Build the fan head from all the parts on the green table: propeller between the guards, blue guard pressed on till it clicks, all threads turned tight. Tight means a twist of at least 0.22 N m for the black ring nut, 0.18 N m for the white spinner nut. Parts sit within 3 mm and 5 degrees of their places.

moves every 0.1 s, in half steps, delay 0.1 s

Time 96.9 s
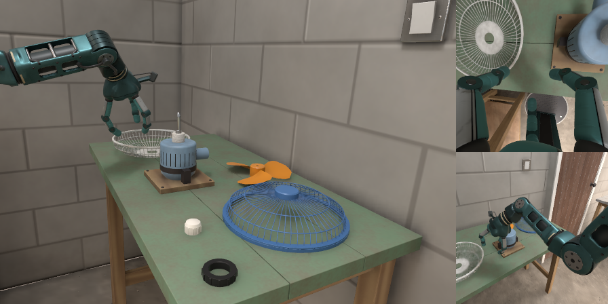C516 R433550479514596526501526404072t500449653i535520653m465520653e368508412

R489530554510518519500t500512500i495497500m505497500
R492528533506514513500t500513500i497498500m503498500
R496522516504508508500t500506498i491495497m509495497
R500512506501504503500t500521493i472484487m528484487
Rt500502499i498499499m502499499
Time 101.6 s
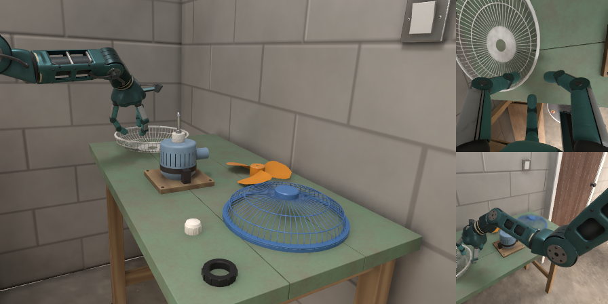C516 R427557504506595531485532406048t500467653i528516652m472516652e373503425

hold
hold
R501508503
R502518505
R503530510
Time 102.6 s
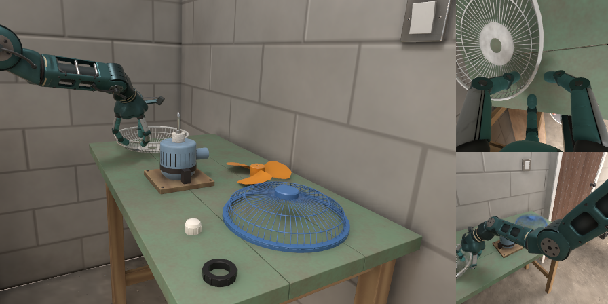C516 R428567507505595531485531406048t500467653i528516652m472516652e376500429

R500520506
R501512504
R500506500
hold
hold
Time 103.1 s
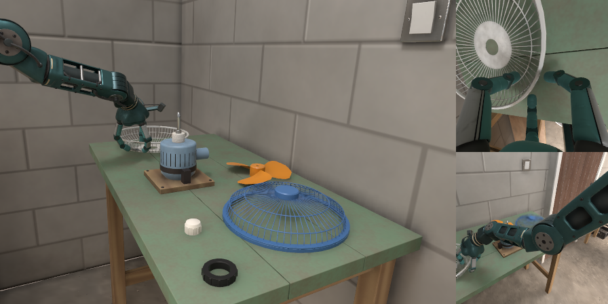C516 R428572508505595531485532406048t500467653i528516652m472516652e379498431

hold
Rt500505500i496498500m504498500
hold
Rt500505500i496498500m504498500
Rt500505500i496498500m504498500
Rt500505500i496498500m504498500
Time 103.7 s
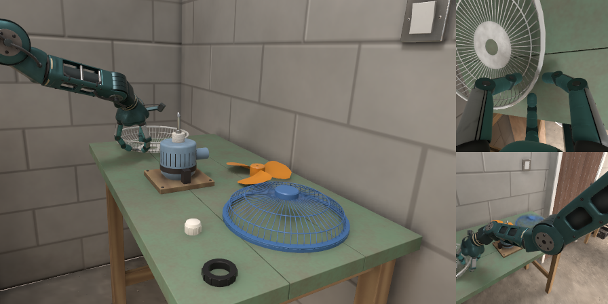C516 R428572508505595531485532406039t500473653i524514652m476514652e378498431

Rt500505500i496498500m504498500
Rt500505500i496498500m504498500
Rt500505500i496498500m504498500
Rt500505500i496498500m504498500
Rt500505500i496498500m504498500
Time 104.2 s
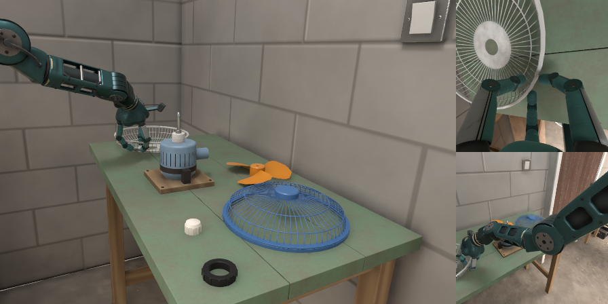C516 R428572508505595531485532406027t500480653i519511652m481511652e378498431

Rt500505500i496498500m504498500
Rt500505500i496498500m504498500
Rt500505500i496498500m504497500
Rt500505500i496497500m504497500
Rt500501500i496497500m504497500
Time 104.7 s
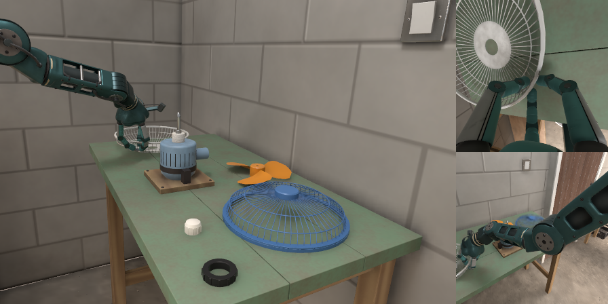C516 R428572508505595531485532406012t500488653i513508653m487508653e378498431

Ri495497500m505497500
R500500500i495497500m505497500
Ri495497500m505497500
Ri495497499m506497499
Rt500511495i489494493m512493492
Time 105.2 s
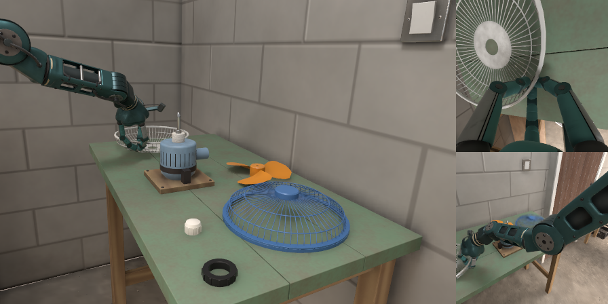C516 R428572508505595531485531406004t500487653i507504653m492505654e378498431

Rt500528481i469482471m532482470
Rt500540466i458476446m543475445
Rt500542462i457475440m544474438
hold
R500494500
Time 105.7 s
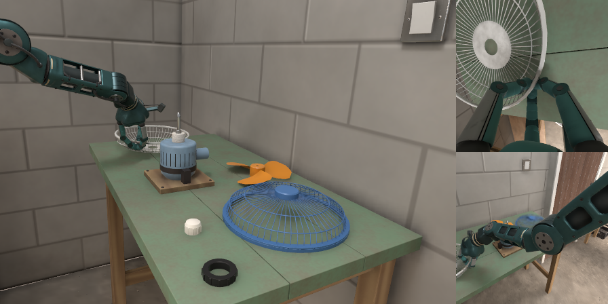C516 R428572508505595531485531406000t500491651i505503651m495503651e379498431

R500488500m543475440
R500478500
R498466499
R498458499
R498456499
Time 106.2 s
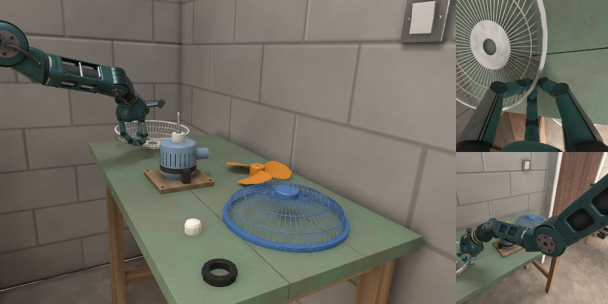C516 R428568508505595531485531406000t500491651i505503651m495503651e377499430

R500462500
R500472500
R500484500
hold
R500498500
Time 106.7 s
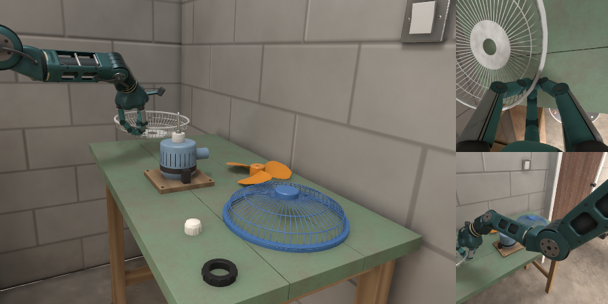C516 R428560508505595531485531406000t500491651i505503651m495503651e375500429

R500498500503502499500
hold
hold
R502494494
R504488489
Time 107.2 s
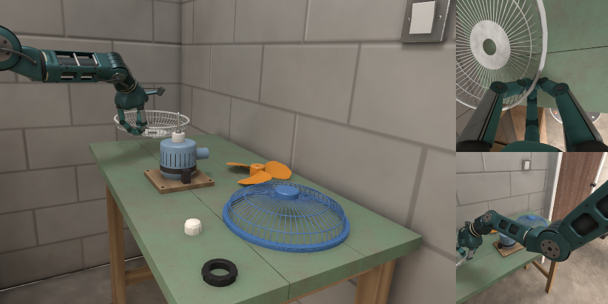C516 R428559508505595531485532406000t500491651i505503651m495503651e375501428

R508474473502502501500
R511460457500504500500
R517446440500510500500
R519436428500512500500
R522430421498514499500
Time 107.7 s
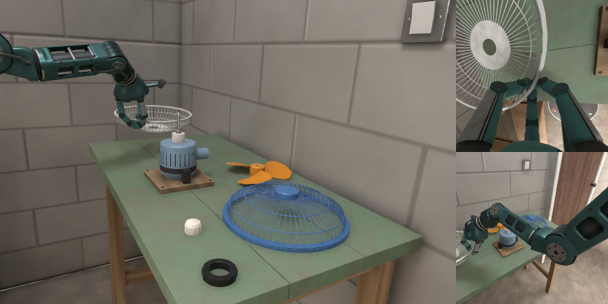C516 R431550498507595531480531407000t500491651i505503651m495503651e372504421

R523430419498514499500
R523432419498514499500
R523434417498514499500
R524436415498514499500
R525436413498516499500
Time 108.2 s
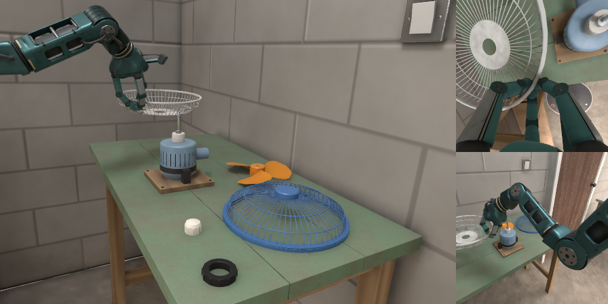C516 R436534478511595528470530409000t500491651i505503651m495503651e371506414

R525440413498518499500
R525444411498518499500
R527452408500520500500
R527462406500520500500
R527488408500518500500
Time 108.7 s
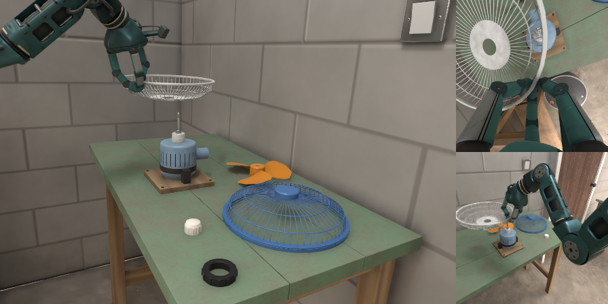C516 R443519455516596524456529415000t500491651i505503651m495503651e374506408

R523516417499516497500
R515552440499512497500
R510574465499510497500
R503576486
R501566496
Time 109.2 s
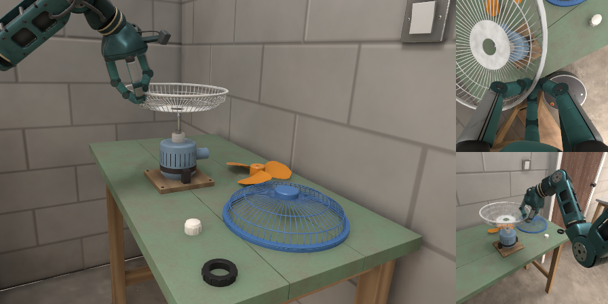C516 R448528436519596521445528422000t500491651i505503651m495503651e368509402

R500546500
R500526500
R500508500
hold
hold
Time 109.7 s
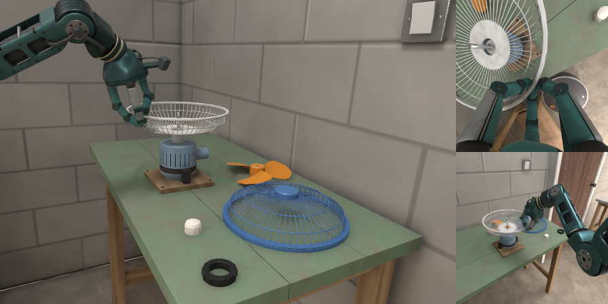C516 R448537436520596521445528422000t500491651i505503651m495503651e366509401

hold
R500500500
R499504502500500500500
R499506502498500499500
R499508502
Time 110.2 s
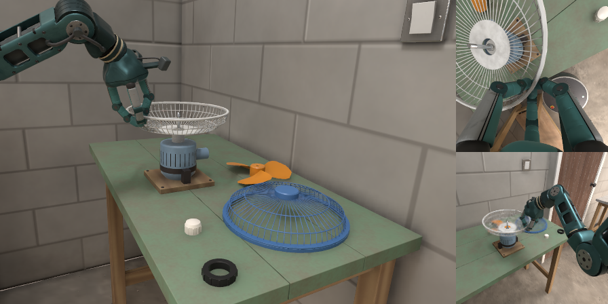C516 R448537436520596520445528422000t500491651i505503651m495503651e366509402

R500510500
R500510500
R500508500
R500506500
hold
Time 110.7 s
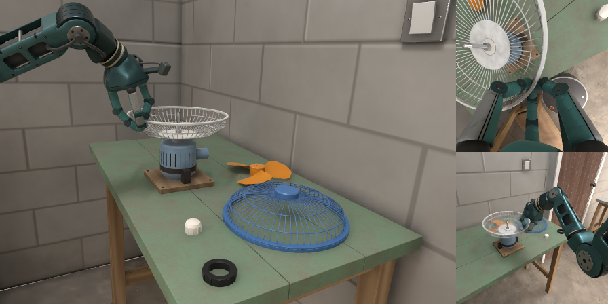C516 R448540436520596519445527421000t500491651i505503651m495503651e365510402

hold
hold
R500500500
R500504500
R498510499
R498512499
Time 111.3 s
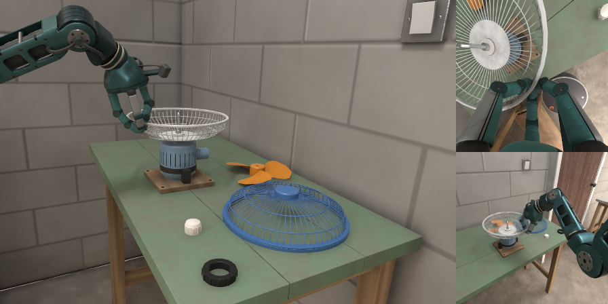C516 R448541436520596520445527421000t500491651i505503651m495503651e365510402

R500514500
R500514500
R500510500
R500506500
hold
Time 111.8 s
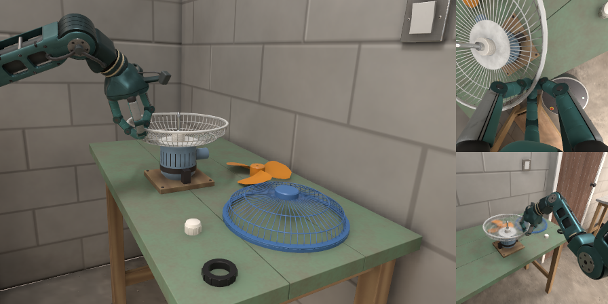C516 R448545436520596519445527421000t500491651i505503651m495503651e364510401

hold
hold
R498498499500500500500t500523485i472484475m528484475
Rt500501500i499500500m501500500
R500496500t500499500i501500500m499500500
Rt500499500i501501500m499500500
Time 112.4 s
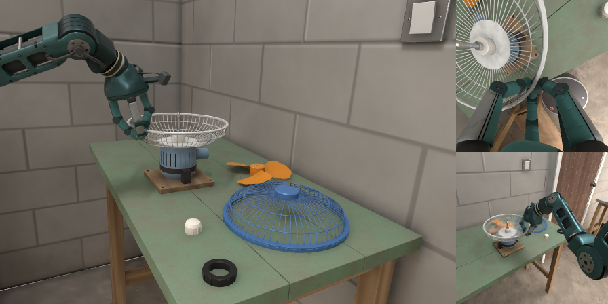C516 R448545436520596519445527421001t500489652i506504652m493504652e364510401

R500496500t500499499i501501499m499500499
Rt500499499i501501499m499501499
R500498500t500491499i509505500m492505500
R500496500t500483500i514508501m485508500
R500490500t500480500i518510501m481511500
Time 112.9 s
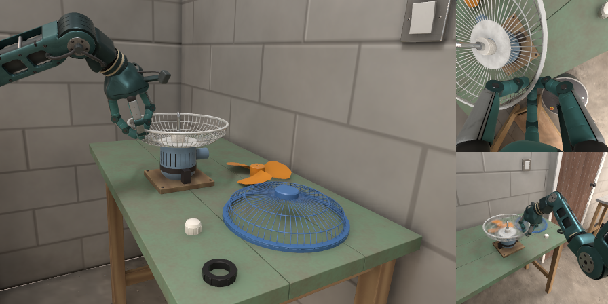C516 R448544436520596520445527421012t500483651i511506651m489507652e364510401

R501484498t500481501i518511501m482511501
R505472493497500497500t500483501i518510501m483510501
R512460485494502494500i514508500m487507500
R527456467489504490500t500494500i509505500m492505500
R540462448486504486500
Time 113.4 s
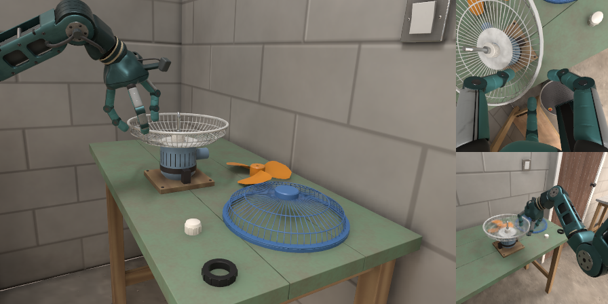C516 R450537434523596517445527421067t500456653i535520653m464521652e365509402

R552484433486506486500
R555506429487506489500
R551530435490504492500
R542542447
R527542467497500497500
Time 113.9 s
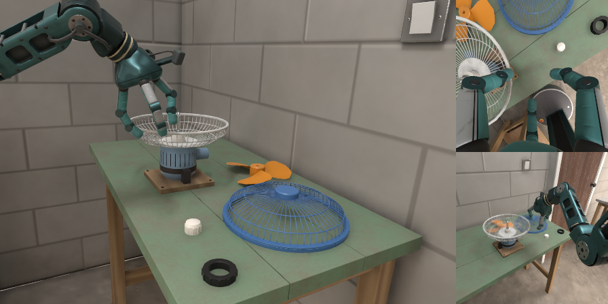C516 R463537417533594505444524421072t500456652i538522652m462522652e371508399

R512532483
R504518495498498499500
hold
R500498500
hold
B501500499
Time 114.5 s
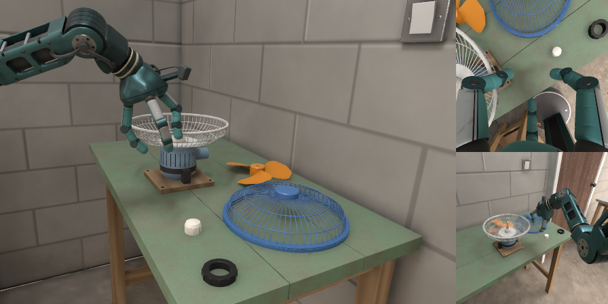C516 R466543413533594504445523420072t500456652i538522652m462522652e373507398

B505500492
B513500478
B522499461
R506504500 B530499447
B537498437
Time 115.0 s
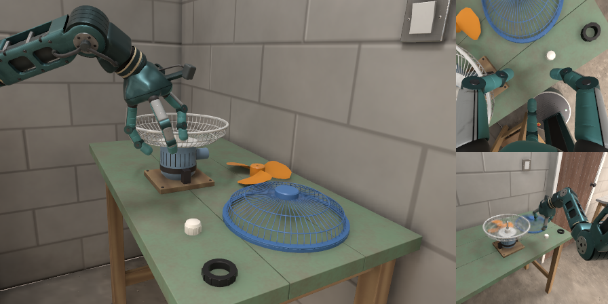C516 R470542407534594502441523423072t500456652i538522652m462522652e377507397

R505504498500502500500 B541497431
B542497427
B541497430
R499498497 B538498436
B532498445
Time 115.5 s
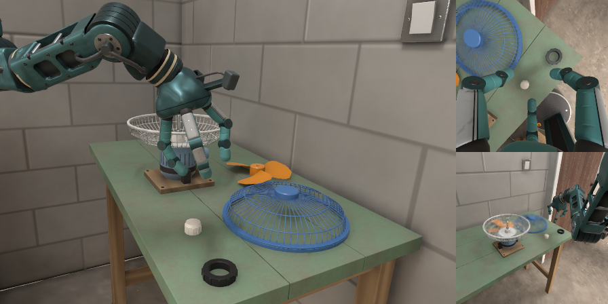C516 R492543374533594493421523443072t500456652i538522652m462522652e401507390

B525499457
R497498501 B517499471
R497496503 B508499488
R496496505500498500500
hold
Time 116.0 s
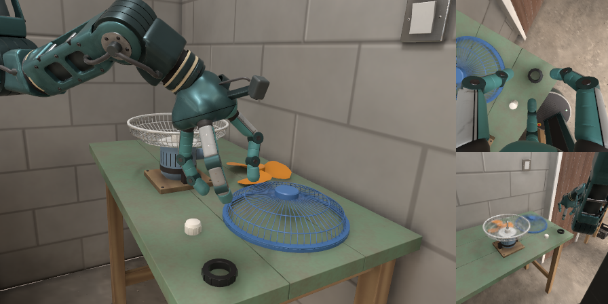C516 R499543359532594489415523452072t500456652i538522652m462522652e408507387

hold
hold
hold
R503510499 B500500500
R500520500
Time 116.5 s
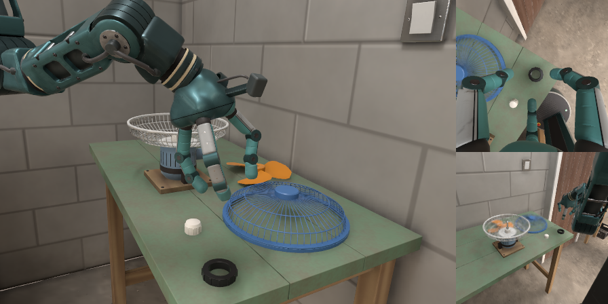C516 R499543360532594489416523451072t500456652i538522652m462522652e408507387

R498534499
R498546499
R501556498
R503560499
R503560499
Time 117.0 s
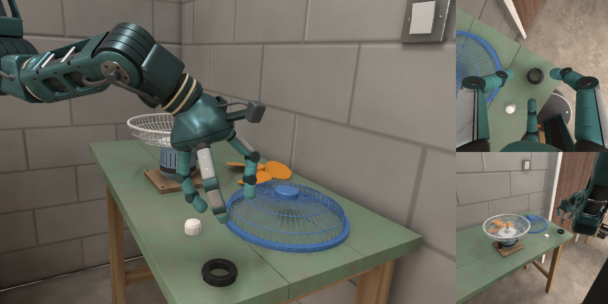C516 R499553360532594489416523451072t500456652i538522652m462522652e407508387

R500554500
R498540499
R498524499
R500512500
hold
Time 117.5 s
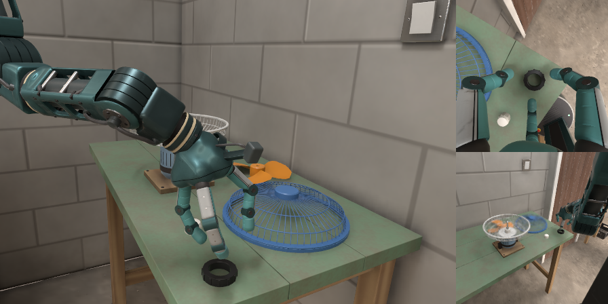C516 R499565360532594489416523451072t500456652i538522652m462522652e407508387

hold
hold
R500502500501500504500
R502506501503500510500
R504514499508500520500
R503520499510500527500
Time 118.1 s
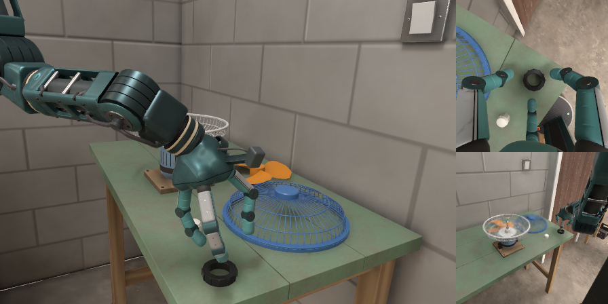C516 R499566360527596491415520452072t500456652i538522652m462522652e411506385

R503524497510502531500
R503526499510502531500
R502524501508500524500
R500526500507500517500
R500530500
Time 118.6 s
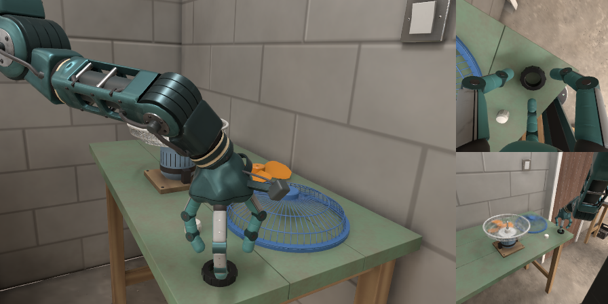C516 R499573360503600499412502453072t500456652i538522652m462522652e425498379

R500528500
R499522502500500500500
R500514500
hold
hold
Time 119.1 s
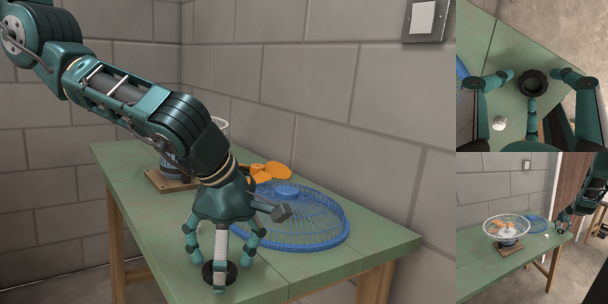C516 R499579360500600500412500453072t500456652i538522652m462522652e428496378

hold
hold
Rt500505500i496498500m504498500
hold
Rt500505500i496498500m504498500
Rt500505500i496497500m504498500
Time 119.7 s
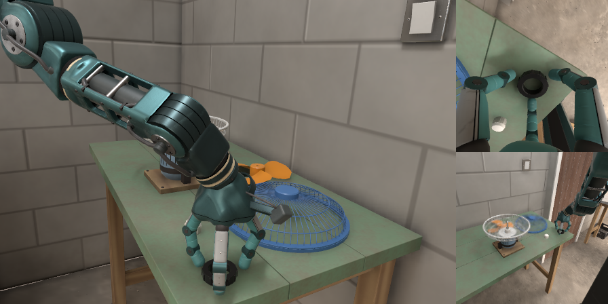C516 R499579360500600500412500453064t500460652i535520653m465520652e428496378

Rt500505500i496497500m504497500
Rt500505500i496497500m504497500
Rt500505500i496497500m504498500
Rt500505500i496497500m504498500
Rt500505500i496497500m504497500
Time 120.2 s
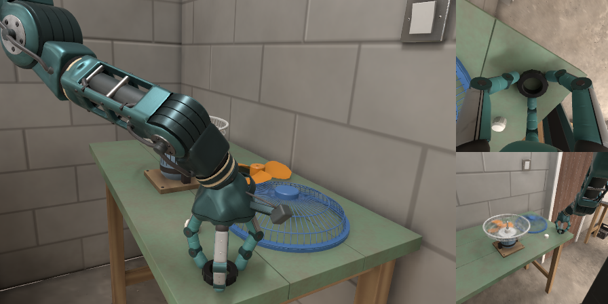C516 R499579360500600500412500453052t500467652i530517653m470518653e428496378

Rt500503499i495497499m505497499
Rt500511496i485491494m515491494
Rt500519492i475486488m525486488
R500498500t500522491i472484486m528484486
R500490500
R497476508500498500500t500520492
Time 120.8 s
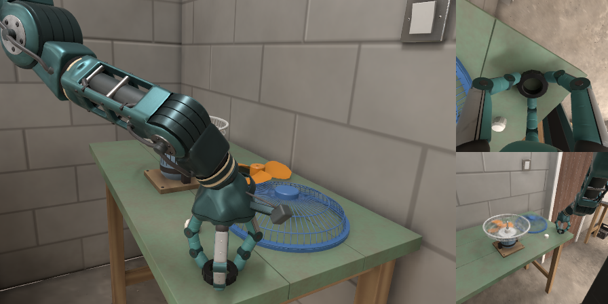C516 R499579360500600500412500453047t500470652i528516652m472516652e428496378

R496456518499494497500
R489442536498488495500
R482432557497484490500
R474430573497480486500
R471432581495478483500
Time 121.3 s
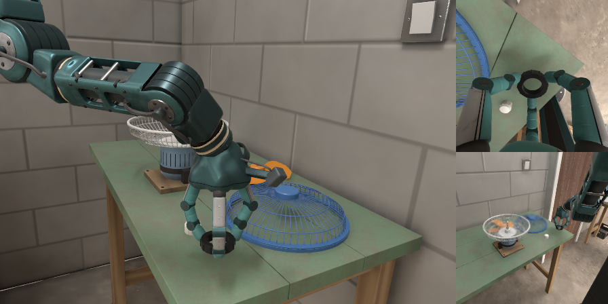C516 R497567367504600499415503447047t500470652i528516652m472516652e419502384

R471434585495476483500
R473436588498474482500
R472440590498474482500
R470442589500472483500
R470444589500470487500
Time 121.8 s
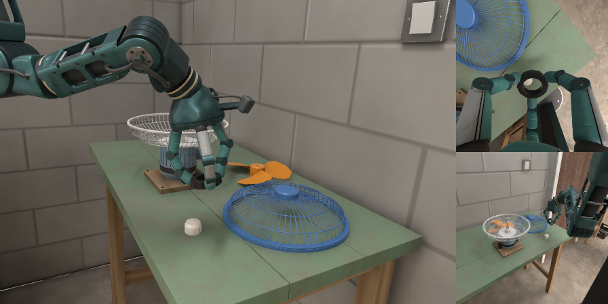C516 R490550389521598497430513429047t500470652i528516652m472516652e403509394

R470444589500470489500
R471446592498470493500
R473448594499468497500
R473452594499468502500
R473454594500466506500
